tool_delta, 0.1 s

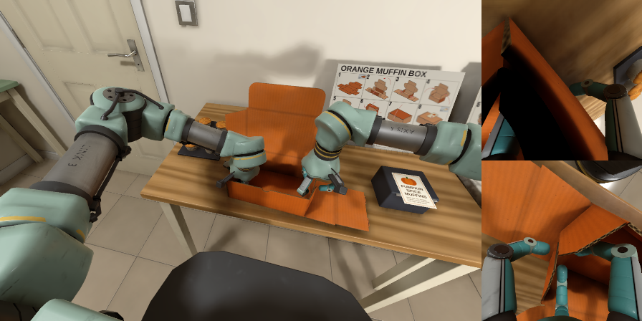R 212 471 372, 2 100 7, -95 0 30, 39, tips 0 -28 133, 24 14 132, -23 14 133. L 4 513 463, -6 87 49, -94 -22 28, 7, tips 0 21 135, 3 0 123, -8 -6 129. Base. Head 14 44. Camera 521, 0 70 72, 100 0 0

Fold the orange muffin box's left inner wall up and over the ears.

R481500502500475500501t500500500i501500500m500500500 L503499509502499501493t500489493i504496505m502502499 B500500500
